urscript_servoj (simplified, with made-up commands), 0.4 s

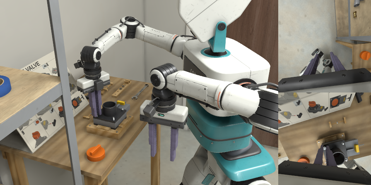R joints 108 42 -106 96 103 -85 -66, 482 -208 86, 0 0 -100, -88 -47 0, 12. L joints 143 56 -122 127 -60 85 -64, 330 230 168, 0 0 -100, 81 -59 0, 50. Torso joints 322. Base. Camera 583 1008 804, -20 -86 -46, -97 24 -2
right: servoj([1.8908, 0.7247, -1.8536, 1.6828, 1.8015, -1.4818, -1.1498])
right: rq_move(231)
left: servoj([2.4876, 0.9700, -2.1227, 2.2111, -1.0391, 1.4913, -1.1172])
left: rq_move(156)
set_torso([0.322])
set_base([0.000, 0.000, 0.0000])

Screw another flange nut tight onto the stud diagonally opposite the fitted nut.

right: servoj([1.9526, 0.7095, -1.9387, 1.6826, 1.8474, -1.4333, -0.2296])
right: rq_move(255)
left: servoj([2.4885, 0.9707, -2.1221, 2.2104, -1.0383, 1.4924, -1.1179])
set_base([0.000, 0.000, -0.0002])
